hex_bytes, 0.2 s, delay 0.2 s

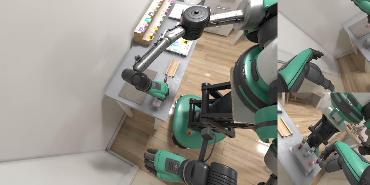R 43 575 233, 1 100 -2, 100 -1 -4, 8, tips 15 35 124, 23 57 126, 7 59 125, -10 40 66, -22 39 59. L 42 521 -38, 0 100 0, 98 0 -22, 96, tips 15 12 123, 21 -106 124, 4 -106 125, -13 -107 122, -28 -104 102. Base. Camera 1537, -9 92 39, 100 10 0

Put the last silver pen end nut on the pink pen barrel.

80C7FF8027F68128DFFFF80E8587EC7F98087EF7FF81A7FB800800800800800800800800800800800800000800800800800800800800800800800800800800800800800800800
